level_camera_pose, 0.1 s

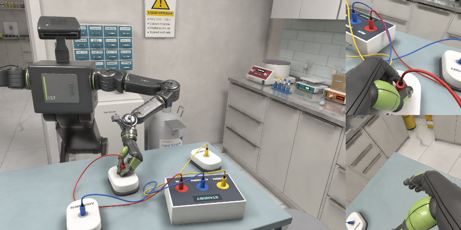R -646 243 844, 73 58 -37, -62 32 -72, 96, tips 15 -12 123, 21 106 124, 4 106 125, -13 107 122, -28 104 102. L -174 548 844, -42 70 -58, -81 -1 58, 0, tips 23 -45 121, 17 -50 124, 7 -45 63, -10 -43 56, -22 -42 51. Base. Camera 608, 1 35 94, 100 -3 0
R339561461573558463438532428096t500500500i500500500m500500500r500500500l500500500 L456637461458570442419499558000t500500500i500500500m500500500r500500500l500500500 B500500500

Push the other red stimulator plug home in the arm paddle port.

L457635461458570442418500558000t497470482i507533478
